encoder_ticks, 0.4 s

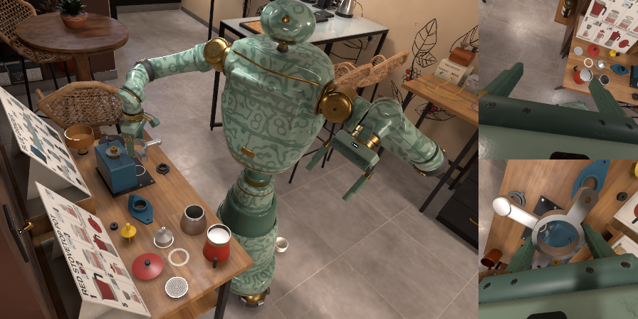R joints 43 60 -40 115 117 -128 154, 395 -329 221, -1 0 -100, 91 42 -1, 78. L joints 9 79 31 136 123 -103 -119, 378 343 463, 62 -22 -75, -29 -96 4, 110. Torso joints 420. Base. Camera 1052 425 1005, -69 -35 -63, -54 83 14
2532,2728,1593,3358,3375,586,3795,78,2152,2944,2395,3596,3446,872,689,110,420,0,0,2048

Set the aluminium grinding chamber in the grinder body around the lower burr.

2456,2787,1708,3238,3354,628,3581,68,2152,2945,2396,3595,3448,871,689,110,419,0,0,2048
